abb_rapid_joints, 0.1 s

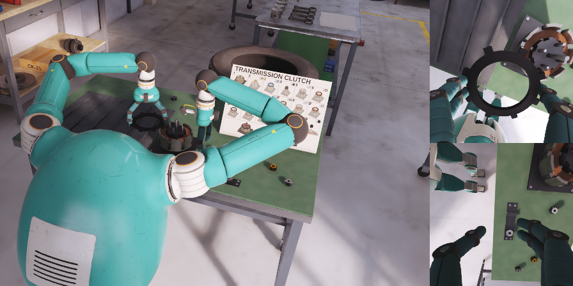R joints 112 78 -57 131 116 -99 75, 350 -183 170, 1 0 -100, 99 13 1, 52, tips 0 -35 145, 12 34 146, -12 35 147. L joints 116 52 -64 108 -75 99 17, 431 61 150, 0 -1 -100, 39 -92 0, 112, tips 0 69 146, 12 -60 146, -12 -60 147. Torso joints 415. Base. Camera -718 -490 945, 80 20 -57, 29 -95 8
T_ROB_R: MoveAbsJ [112.2,78.1,-56.5,130.6,115.9,-99.1,74.6], vmax, fine, tool0;
T_ROB_R: g_MoveTo 52.1;
T_ROB_R: Set_thumb [0.0,-35.0,145.3];
T_ROB_R: Set_index [11.5,34.0,146.4];
T_ROB_R: Set_middle [-11.5,34.5,146.9];
T_ROB_L: MoveAbsJ [115.8,52.1,-64.4,107.8,-75.1,99.1,16.8], vmax, fine, tool0;
T_ROB_L: g_MoveTo 111.6;
T_ROB_L: Set_thumb [0.0,68.9,145.5];
T_ROB_L: Set_index [11.5,-59.9,146.3];
T_ROB_L: Set_middle [-11.5,-59.8,146.5];
Set_torso [415.5];
Set_base [0.0,0.0,0.0];

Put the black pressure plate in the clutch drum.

T_ROB_R: MoveAbsJ [112.1,78.1,-56.5,130.7,115.8,-99.0,74.6], vmax, fine, tool0;
T_ROB_R: g_MoveTo 52.0;
T_ROB_R: Set_thumb [0.0,-34.7,145.2];
T_ROB_R: Set_index [11.5,34.9,146.5];
T_ROB_R: Set_middle [-11.5,34.6,147.3];
T_ROB_L: MoveAbsJ [118.8,45.2,-65.0,94.9,-76.3,100.8,11.7], vmax, fine, tool0;
T_ROB_L: g_MoveTo 97.2;
T_ROB_L: Set_thumb [0.0,44.1,149.5];
T_ROB_L: Set_index [11.5,-38.8,147.7];
T_ROB_L: Set_middle [-11.5,-37.2,147.4];
Set_base [0.1,0.1,0.0];
